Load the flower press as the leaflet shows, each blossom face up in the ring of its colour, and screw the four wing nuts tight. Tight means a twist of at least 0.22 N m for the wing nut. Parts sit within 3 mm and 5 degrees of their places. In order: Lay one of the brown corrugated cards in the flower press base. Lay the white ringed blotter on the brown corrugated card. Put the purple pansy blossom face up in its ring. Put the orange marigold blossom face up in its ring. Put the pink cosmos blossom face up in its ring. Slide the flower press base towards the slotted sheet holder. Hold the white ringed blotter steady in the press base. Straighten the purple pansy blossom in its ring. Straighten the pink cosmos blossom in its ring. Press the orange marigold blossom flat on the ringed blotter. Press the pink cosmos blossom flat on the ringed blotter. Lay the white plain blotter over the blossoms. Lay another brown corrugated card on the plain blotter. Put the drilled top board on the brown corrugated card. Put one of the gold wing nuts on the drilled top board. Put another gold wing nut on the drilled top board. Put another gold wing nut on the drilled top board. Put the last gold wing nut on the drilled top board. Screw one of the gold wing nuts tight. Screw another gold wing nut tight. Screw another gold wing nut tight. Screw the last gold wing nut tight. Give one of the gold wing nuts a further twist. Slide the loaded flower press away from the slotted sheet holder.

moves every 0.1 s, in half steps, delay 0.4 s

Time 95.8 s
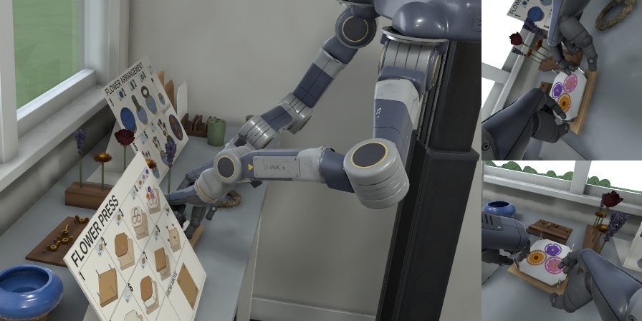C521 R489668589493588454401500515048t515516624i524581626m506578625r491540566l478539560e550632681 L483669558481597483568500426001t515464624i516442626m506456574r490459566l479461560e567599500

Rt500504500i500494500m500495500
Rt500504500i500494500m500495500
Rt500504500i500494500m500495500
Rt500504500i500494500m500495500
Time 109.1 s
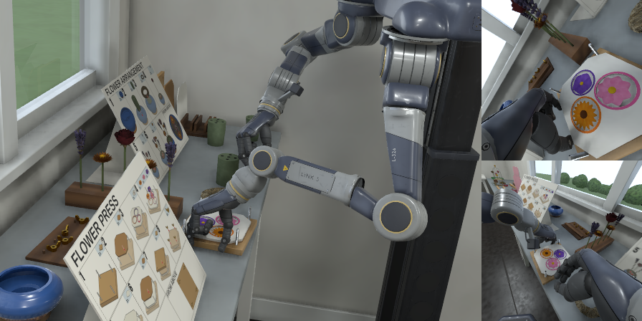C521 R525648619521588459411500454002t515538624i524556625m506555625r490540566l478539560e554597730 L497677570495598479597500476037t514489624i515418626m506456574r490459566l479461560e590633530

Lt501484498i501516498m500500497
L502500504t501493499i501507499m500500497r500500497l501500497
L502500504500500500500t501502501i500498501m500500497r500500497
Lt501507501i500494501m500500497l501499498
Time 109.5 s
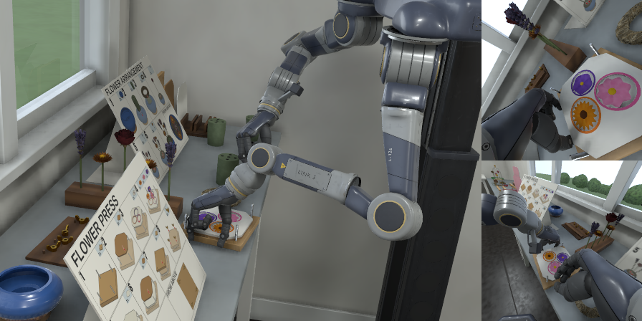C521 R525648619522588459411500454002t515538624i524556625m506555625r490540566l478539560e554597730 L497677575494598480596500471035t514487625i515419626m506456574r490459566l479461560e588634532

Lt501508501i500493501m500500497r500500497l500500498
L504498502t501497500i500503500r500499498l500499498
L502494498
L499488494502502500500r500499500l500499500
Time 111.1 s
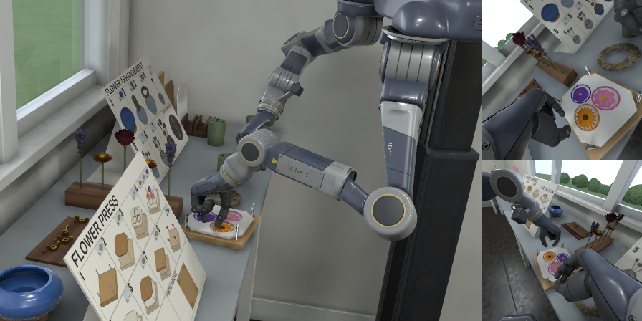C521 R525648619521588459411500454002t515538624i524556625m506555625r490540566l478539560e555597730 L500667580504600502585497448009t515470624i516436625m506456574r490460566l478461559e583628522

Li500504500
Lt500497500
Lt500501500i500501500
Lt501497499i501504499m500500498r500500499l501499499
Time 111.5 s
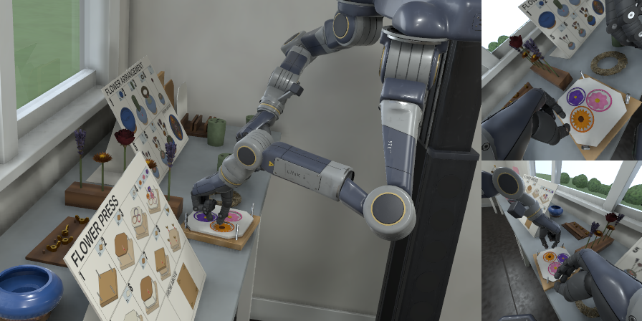C521 R525648619522588459411500454002t515538624i524556625m506555625r490540566l478539560e555597730 L501667581508599507583497444003t515467624i516440625m506456574r490460566l478461559e582627520

L506500503t500499500i500499500m499500500r500500501l501500500
L517500512502502500500t500497499i500503499m500500499r500500499l500500499
L530502519502504500500t500498500m500500498r500500498l500500498
L541504525502506500500m500500497r500500497
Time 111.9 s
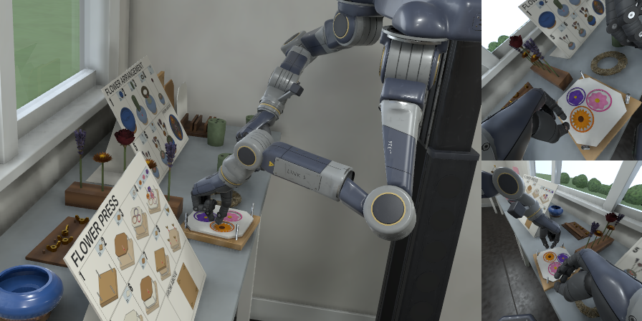C521 R525648619522588459411500454002t515538624i524556625m506555625r490540566l478539560e554597730 L501667581508599507583497444000t515464624i516444625m506456574r490460566l478461559e582627520

L548504531504506500500m500500497r500500497l501499498
L550504532504506500500t500502501i500497501m500501500r499500500l500500501
L545506527504504500500t500500501i500499500m500500503r500500503l500500502
L535512520504504500500t500498500i500501500m500500501r500500501l500500501
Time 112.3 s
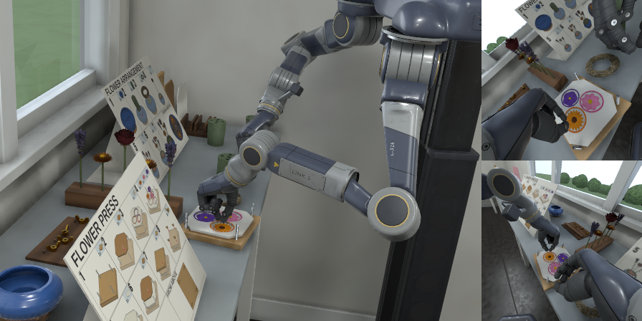C521 R525648619522588459411500454002t515538624i524556625m506555625r490540566l478539560e555597730 L505667584508599508582498443000t515461623i517447624m506456572r490460564l479461558e585628521

L522516514t500499500i500499500m500500502r500500502l500500502
L511514505i500498501
L504512502
hold
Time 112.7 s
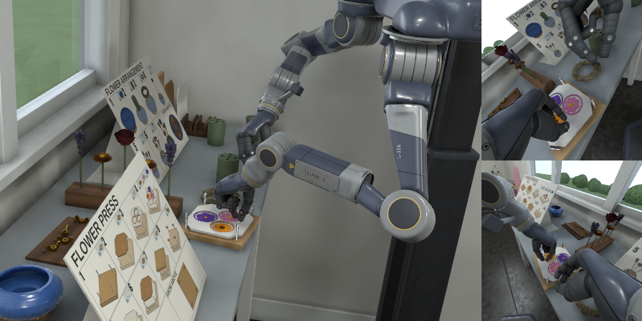C521 R525648619522588459411500454002t515538624i524556625m506555625r490540566l478539560e554597730 L515669591508599511580500440000t515462624i517446625m506457573r490460565l479461558e591629522

L504502502
L506500501
L506498501
hold
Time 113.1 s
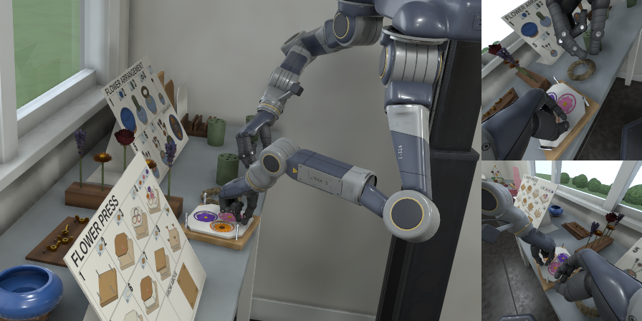C521 R525648619522588459411500454002t515538624i524556625m506555625r490540566l478539560e554597730 L516672592509599511579500439000t515461624i517444626m506457574r490460566l478461560e593628522

hold
hold
hold
hold
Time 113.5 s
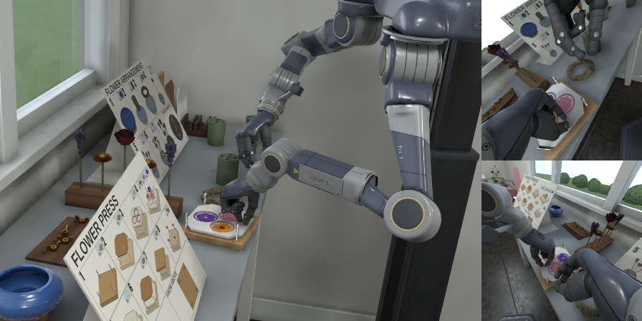C521 R525648619521588459411500454002t515538624i524556625m506555625r490540566l478539560e554597730 L517672592509599511579500439000t515461624i517444626m506457574r490460566l478461560e593628522

hold
L502500498
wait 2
L502502500
L502504500
L502504500
L502506500t500501500
L504506502i499500500
hold
L506506501
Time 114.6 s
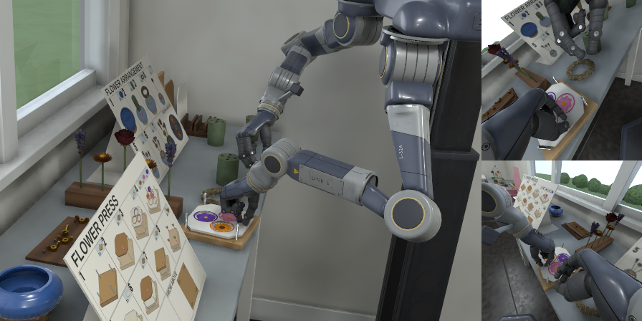C521 R525648619521588459411500454002t515538624i524556625m506555625r490540566l478539560e554597730 L517672592508599511579500439000t515461624i517444626m506457574r490460566l478461560e594628521

L506506503
hold
Lt501501501
hold
hold
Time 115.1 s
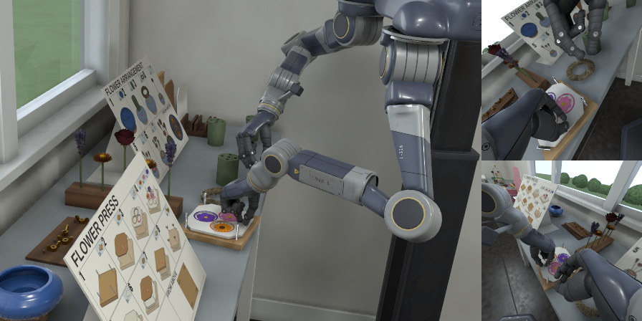C521 R525648619522588459411500454002t515538624i524556625m506555625r490540566l478539560e554597730 L517672592508599511579500439000t515462624i516445625m506457574r490460566l478461560e594628522

L504504502
L504502502
Lt502502501
L506500501
L506492501
L500484502
L484486502498502502500
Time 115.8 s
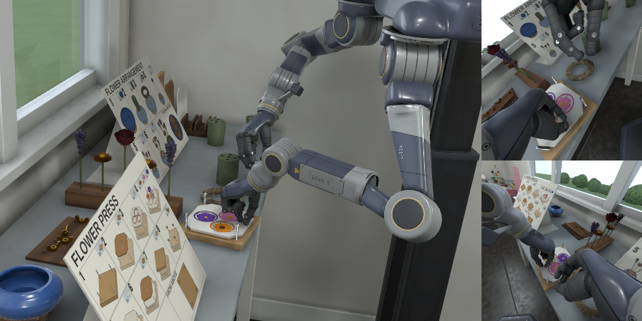C521 R525648619522588459411500454002t515538624i524556625m506555625r490540566l478539560e554597730 L518672592508599511579500439000t514461624i516445626m506457574r490460566l478461560e594628522

L470494503498506502500t499499499
L457498507496508504500
L447498508495510507500
L444500506494510505500
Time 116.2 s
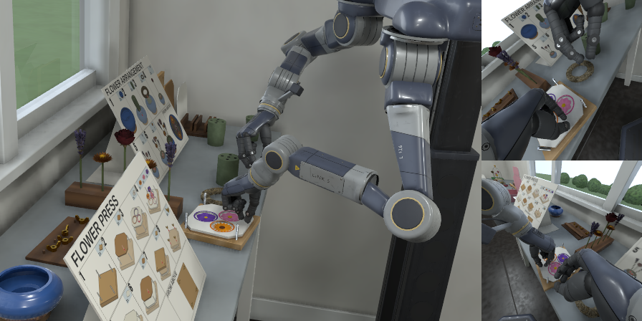C521 R525648619521588459411500454002t515538624i524556625m506555625r490540566l478539560e554597730 L517670593508599511579500439000t516463625i516445626m506457574r490460566l478461560e593628522

L444500506494510505500
L446498506495510507500
L452500506495508507500
L470506503
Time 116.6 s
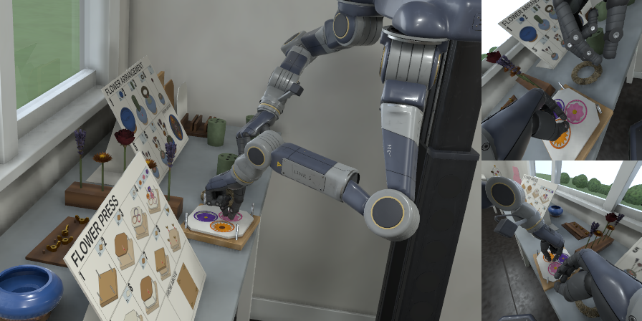C521 R525648619521588459411500454002t515538624i524556625m506555625r490540566l478539560e554597730 L507670594506600507575500434000t515461624i516445626m506457574r490460566l478461560e585630525

L488512501500502504500
L498512500
L502508500
L502504502
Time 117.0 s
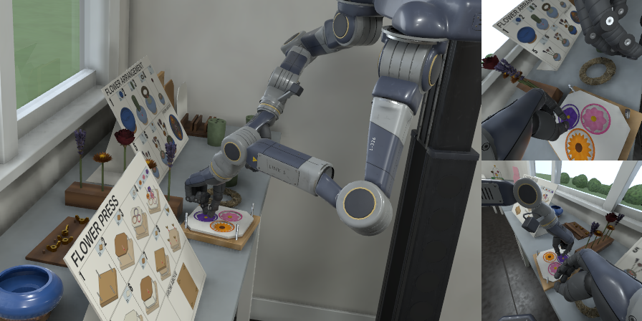C521 R525648619521588459411500454002t515538624i524556625m506555625r490540566l478539560e554597730 L496670595503600502570499429000t515461624i516445626m506457574r490460566l478461560e572628525

L500504502
L500502504
L500502504i500499500
hold
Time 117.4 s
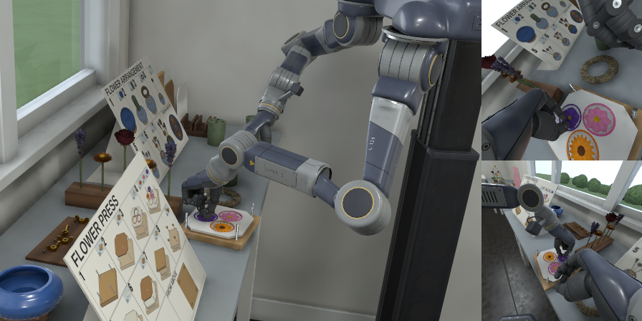C521 R525648619521588459411500454002t515538624i524556625m506555625r490540566l478539560e555597730 L495672595502600503570501428000t515461624i516445625m506457574r490460566l478461560e571628526

hold
hold
L502502502
hold
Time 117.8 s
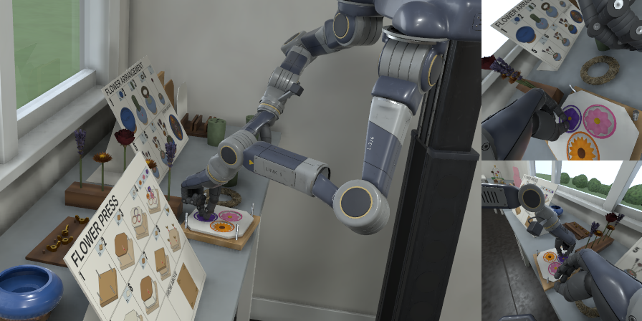C521 R525648619522588459411500454002t515538624i524556625m506555625r490540566l478539560e554597730 L494672596502600503570501428000t515462624i516445625m506457574r490460566l478461560e570628526

hold
L502498502i500498501
L502490502
L504484500i500499501
L516486500504496496500i500501499
L529494503507490493500
L541498503511488491500
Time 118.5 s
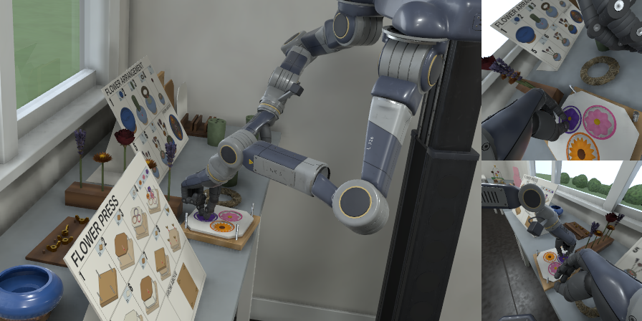C521 R525648619522588459411500454002t515538624i524556625m506555625r490540566l478539560e554597730 L494672596502600503570500428000t515462624i516444626m506457574r490460566l478461560e570628526

L549500504513486488500
L547502505513486488500
L539504506511490489500
L523508503505494493500i500501500
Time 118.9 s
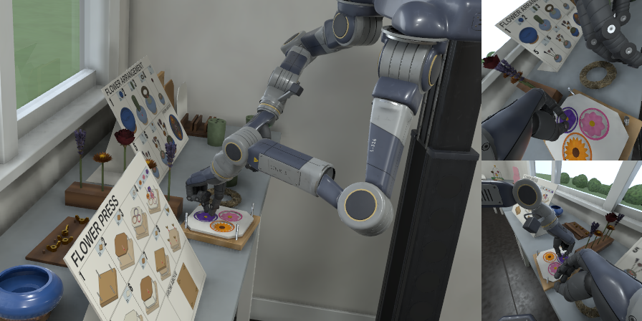C521 R525648619522588459411500454002t515538624i524556625m506555625r490540566l478539560e555597730 L498670597505600507573501432000t515462624i516445625m506457574r490460566l478461560e573629527

L508512501502498498500
L502512498i500500501
L502508500
L504504502
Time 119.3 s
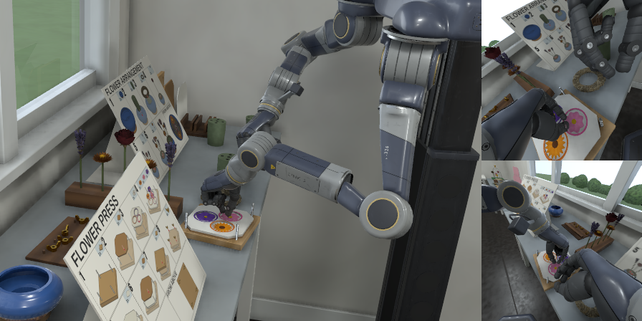C521 R525648619521588459411500454002t515538624i524556625m506555625r490540566l478539560e555597730 L507670599512598516579500439000t515462624i516445625m506457574r490460566l478461560e584633531

L504504504
L505504506
L507504507
Lt501501501i500499500
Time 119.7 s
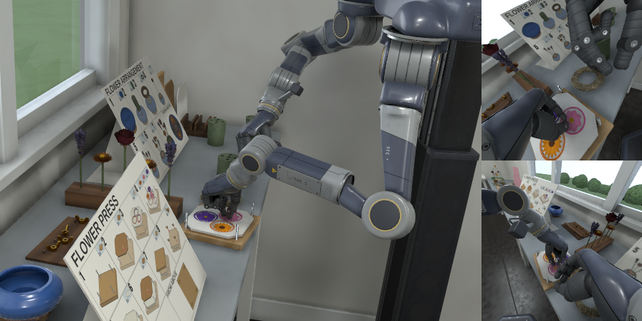C521 R525648619521588459411500454002t515538624i524556625m506555625r490540566l478539560e554597730 L507672599512598517579500439000t515461624i516445626m506457574r490460566l478461560e585633531

hold
hold
hold
L504504502
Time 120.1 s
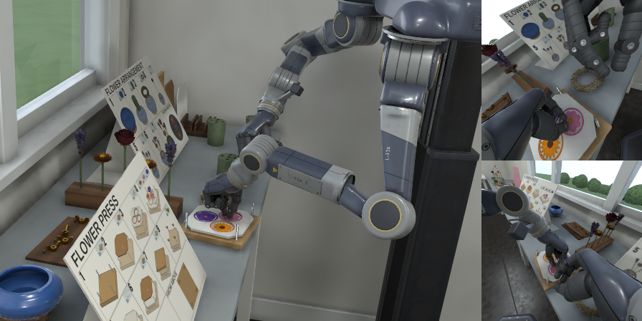C521 R525648619522588459411500454002t515538624i524556625m506555625r490540566l478539560e554597730 L508672600512598516579500439000t514461624i516445626m506457574r490460566l478461560e585634532

Lt501503501
L504502502
L504500502
L504492502t501503500
L502484498
L494486485502502500500t500500499
L489494471502504498500t499499500
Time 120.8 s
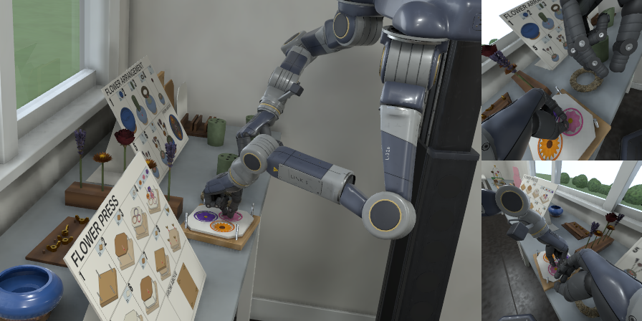C521 R525648619522588459411500454002t515538624i524556625m506555625r490540566l478539560e554597730 L508672600512598516579500439000t515461625i516444626m506457574r490460566l478461560e586634532

L485500457504508498500
L482500450504508498500
L480500448504508498500t500499500e480478466
L483500456504508498500
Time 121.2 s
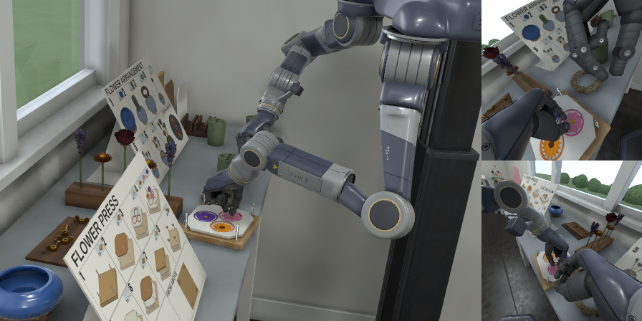C521 R525648619521588459411500454002t515538624i524556625m506555625r490540566l478539560e554597730 L508670599513598517579500438000t516463624i516444626m506457574r490460566l478461560e585633531

L489506471
L497512488502502498500
L500512496
L502508500
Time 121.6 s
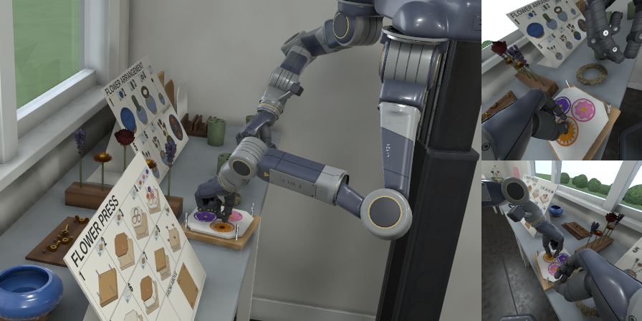C521 R525648619521588459411500454002t515538624i524556625m506555625r490540566l478539560e554597730 L504670589516597518575500434000t515462625i516444626m506457574r490460566l478461560e582630525

L502504504
L505504506
L505504507
L505504507
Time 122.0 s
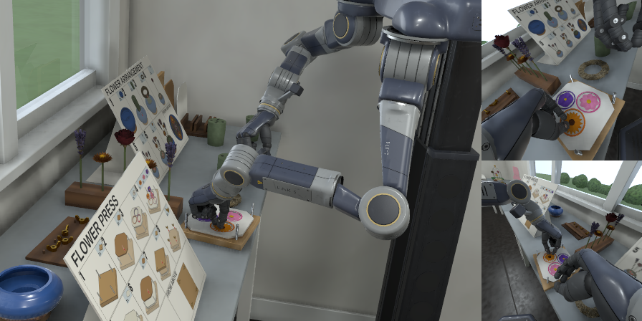C521 R525648619521588459411500454002t515538624i524556625m506555625r490540566l478539560e555597730 L502672585518596519573500432000t515462625i516444626m506457574r490460566l478461560e580628523

L505504507
Lt500501500
hold
hold
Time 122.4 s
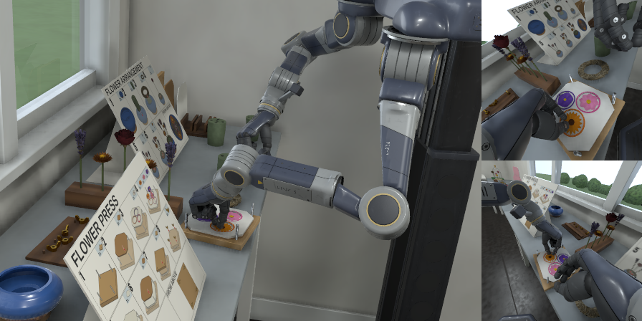C521 R525648619521588459411500454002t515538624i524556625m506555625r490540566l478539560e554597730 L502672586518597519574500432000t514462624i516444626m506457574r490460566l478461560e580629523

hold
Lt501502500
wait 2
Li499500500
Lt500501501
hold
L502502500
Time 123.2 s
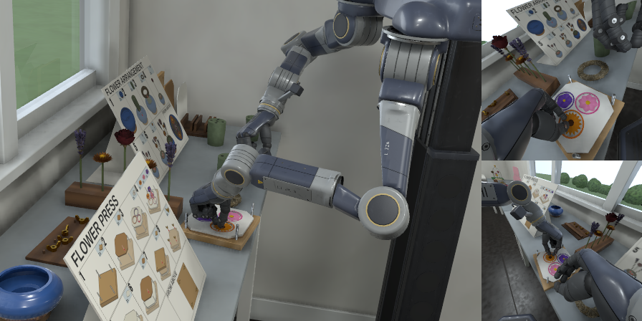C521 R525648619521588459411500454002t515538624i524556625m506555625r490540566l478539560e554597730 L503672586518597519573500432000t515462624i516445626m506457574r490460566l478461560e580629523

L502498498
L502490498
L502482502t499501500
L508486513498498502500t499499500
L515494526498494502500
L522498538496492502500t500499500
L523500544496492504500
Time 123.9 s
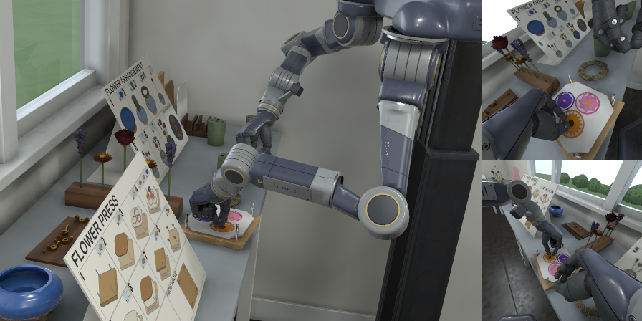C521 R525648619522588459411500454002t515538624i524556625m506555625r490540566l478539560e554597730 L503671586518597519573500432000t516463625i516445626m506457574r490460566l478461560e580629523

L523502546496492504500
L521502540496492502500
L513506525
L507512509498498502500
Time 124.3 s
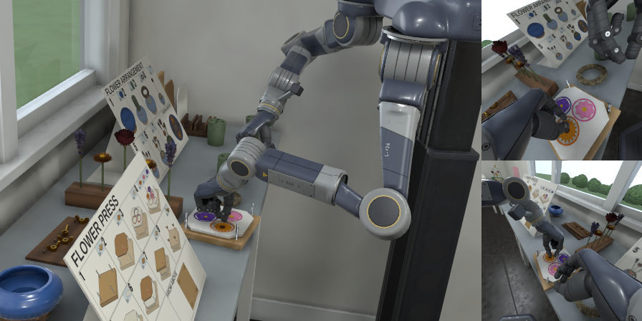C521 R525648619522588459411500454002t515538624i524556625m506555625r490540566l478539560e554597730 L505670591516597518576500435000t515462625i516445626m506457574r490460566l478461560e582630526

L502512502
L502508500500500500500
L500504498
L498504496
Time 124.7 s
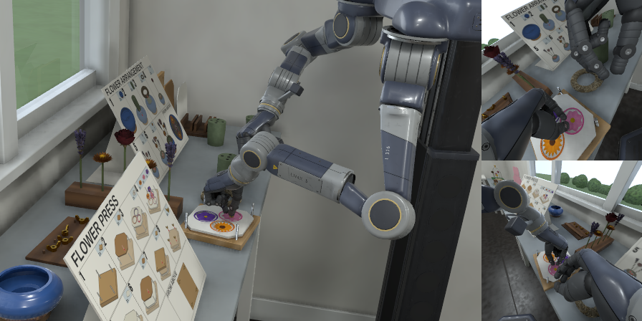C521 R525648619522588459411500454002t515538624i524556625m506555625r490540566l478539560e554597730 L509671599513598517579500439000t515462625i516445626m506457574r490460566l478461560e585633531

L496504496
L496502496
Lt498500499
L500500498
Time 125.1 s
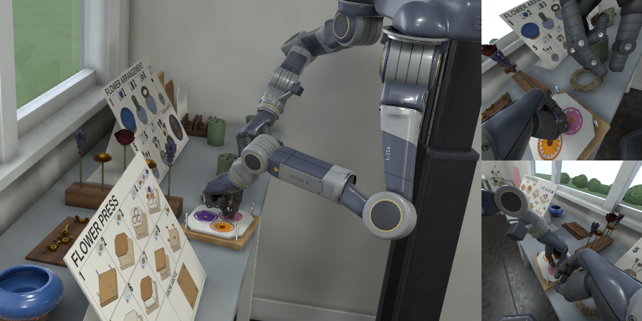C521 R525648619521588459411500454002t515538624i524556625m506555625r490540566l478539560e554597730 L509672600512598516579500439000t515462625i516445626m506457574r490460566l478461560e586634531

L502492498
L500482496
L490476483
L480474466
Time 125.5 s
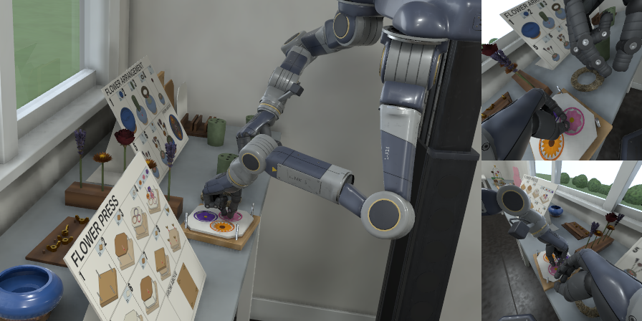C521 R525648619522588459411500454002t515538624i524556625m506555625r490540566l478539560e554597730 L508672599513598516579500439000t516462625i516445626m506457574r490460566l478461560e585634531

L470476453
L468480445t500500501e476478467
L472484453
L480490464
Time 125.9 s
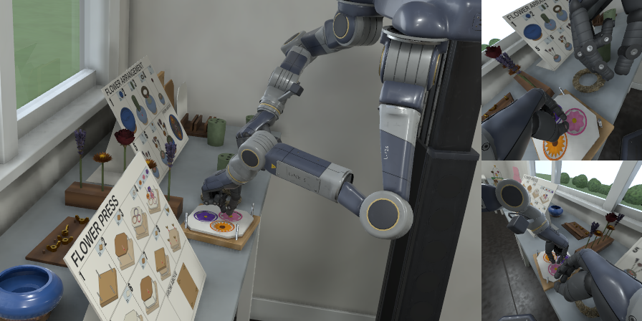C521 R525648619521588459411500454002t515538624i524556625m506555625r490540566l478539560e554597730 L506669598512598516579500439000t515462624i516445626m506457574r490460566l478461560e584633530

L490496483
hold
L502498500
hold
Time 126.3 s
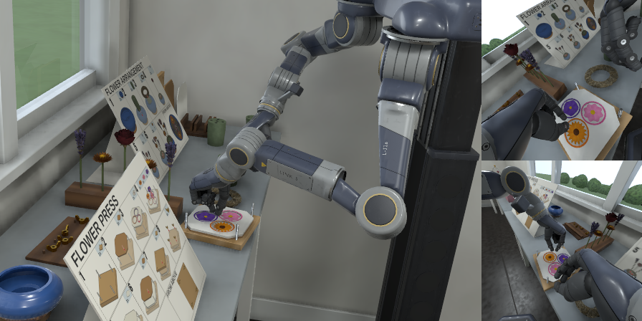C521 R525648619522588459411500454002t515538624i524556625m506555625r490540566l478539560e554597730 L500665587513598516579500439000t514462625i516445626m506457574r490460566l478461560e579629524

R502496500t500496500i500504500m500505500
R502484496502506500500t500490500i500510500m500510500 L506498495498496500500
R499466492506512499500 L511494489494490501500
R497438490510518497500 L516488478490482501500
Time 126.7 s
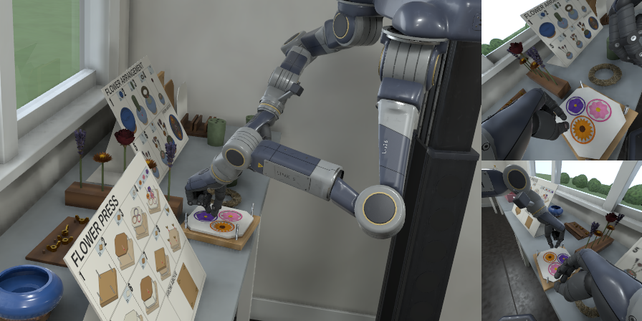C521 R525648619521588459411500454002t515538624i524556625m506555625r490540566l478539560e555597730 L498664585513598516579500439000t514462625i516445626m506457574r490460566l478461560e578628523

R492414497514524496500e438500465 L520484465488476503500
R484408516516528496500e430476472 L523490455488470503500
R476412539516530496500 L526498449491468505500
R473422560516528496500 L532504446495466507500e576506513
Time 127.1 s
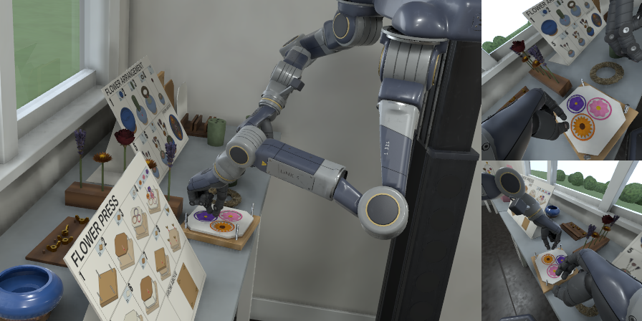C521 R524643619520590460409502460020t515529624i524565625m506564625r490540566l478539560e554599728 L500663583512598514582498443000t514462625i516445626m506457574r490460566l478461560e580629523

R471436576516524496500 L538508443501466506500e581484487
R468450586516524496500 L542508443509470507500e582460456
R466460592516522498500 L546508442517472506500e580440440
R465468595516520498500 L546506446523476503500e570416425
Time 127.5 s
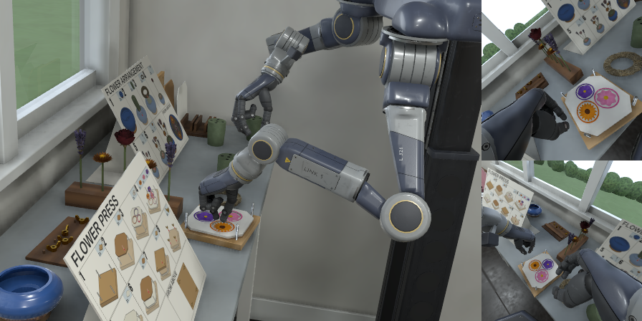C521 R520624624514593466402508480022t515528624i524566625m506565625r490540566l478539560e542596723 L504662573505599509593498464000t514462625i516445626m506457574r490460566l478461560e591631526

R465476597514518498500 L543504451526478501500e548394412
R465482599514518500500 L537504455528482501500e531386416
R467486600514516500500 L532502462528486501500e516396434
R467492600512514501500 L523500473520490502500e505422455
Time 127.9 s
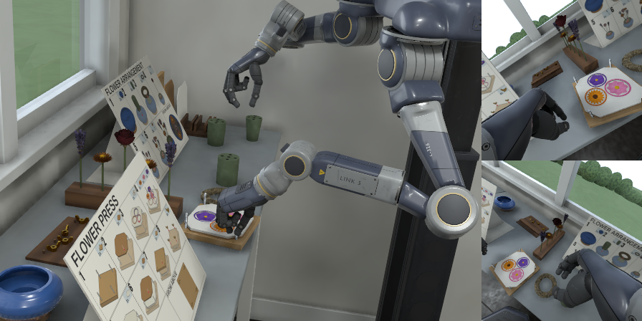C521 R512614643511596475401511498022t515528624i524566625m506565625r490540566l478539560e545585730 L513664561498598518599505486000t514462625i516445626m506457574r490460566l478461560e610624519

R467496600512512501500 L514500484512494501500e495448470
R465498601512512503500 L507500493506498499500e492474485
R467500600511510505500
R469504600511508505500
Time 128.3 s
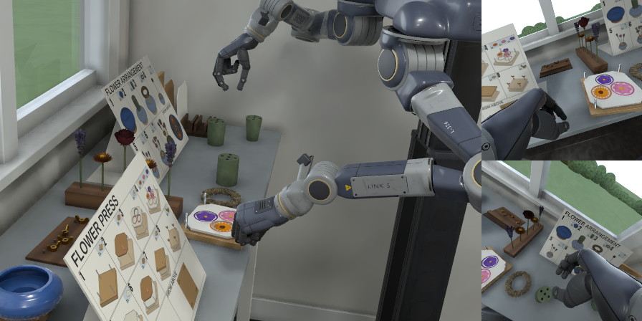C521 R504610665509598483401511512022t515528624i524566625m506565625r490540566l478539560e559580738 L520664553494593536600507500000t514462625i516445626m506457574r490460566l478461560e618601502

R469506600511506505500
R467510600509506505500e536504502
R469512600509504505500e532504500
R469514600509502507500e528508499
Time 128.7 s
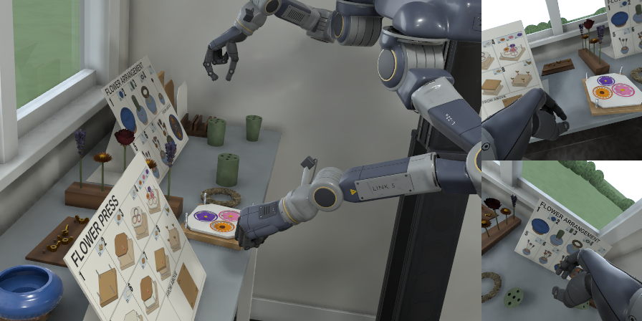C521 R496610687506599490402508521022t515528624i524566625m506565625r490540566l478539560e571580741 L521664551493591540600507502000t514462625i516445626m506457574r490460566l478461560e617594498

R469516598507502507500e522514497
R469518598507500509500e518516496
R469520598507498509500e514516496
R469524598505498509500e507518495
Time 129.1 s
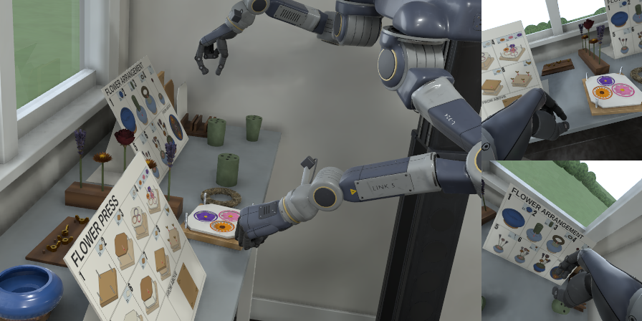C521 R489613709503600497403503524022t515528624i524566625m506565625r490540566l478539560e579581741 L521664551493592540600507502000t514462625i516445626m506457574r490460566l478461560e617594498

R469526596503496512500e501522494
R469530596503494512500e495526493
R469532594503494512500e487524493
R468536592501494512500e479522492
